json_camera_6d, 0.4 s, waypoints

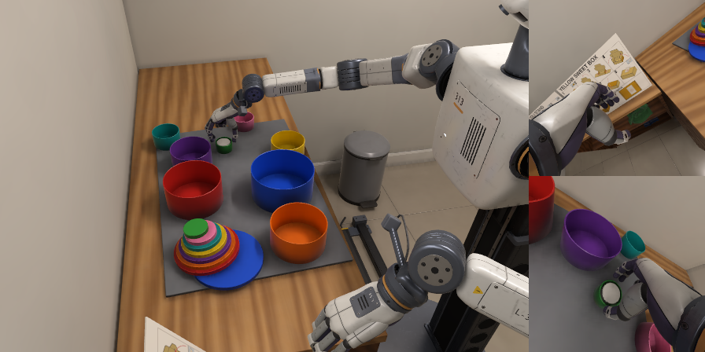R -144 -134 1518, -1 76 65, -99 -9 9, 61, tips 15 9 125, 24 84 126, 6 85 125, -10 41 64, -21 39 57. L 131 267 709, 1 77 64, 98 -12 13, 62, tips 15 -8 124, 21 -85 126, 4 -85 125, -12 -87 121, -27 -88 109. Base. Camera 935, -1 -76 -64
{"right": {"position": [-0.144, -0.134, 1.518], "rotation": [-0.122, 0.640, -0.759, -0.992, -0.087, 0.087], "gripper": 0.061, "thumb": [0.015, 0.009, 0.125], "index": [0.024, 0.084, 0.126], "middle": [0.006, 0.085, 0.125], "ring": [-0.010, 0.041, 0.064], "little": [-0.021, 0.039, 0.057]}, "left": {"position": [0.131, 0.267, 0.709], "rotation": [-0.182, -0.632, 0.754, 0.983, -0.125, 0.132], "gripper": 0.062, "thumb": [0.015, -0.008, 0.124], "index": [0.021, -0.085, 0.126], "middle": [0.004, -0.085, 0.125], "ring": [-0.012, -0.087, 0.121], "little": [-0.027, -0.088, 0.109]}, "base": [0.000, 0.000, 0.000]}

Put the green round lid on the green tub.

{"right": {"position": [-0.150, -0.145, 1.448], "rotation": [-0.121, 0.651, -0.750, -0.993, -0.086, 0.086], "gripper": 0.064, "thumb": [0.015, 0.007, 0.125], "index": [0.024, 0.087, 0.126], "middle": [0.006, 0.087, 0.125], "ring": [-0.010, 0.041, 0.066], "little": [-0.021, 0.039, 0.059]}, "left": {"position": [0.131, 0.267, 0.709], "rotation": [-0.181, -0.632, 0.754, 0.983, -0.125, 0.132], "gripper": 0.062, "thumb": [0.015, -0.008, 0.124], "index": [0.021, -0.086, 0.126], "middle": [0.004, -0.085, 0.125], "ring": [-0.012, -0.086, 0.121], "little": [-0.027, -0.088, 0.109]}, "base": [0.000, 0.000, 0.000]}
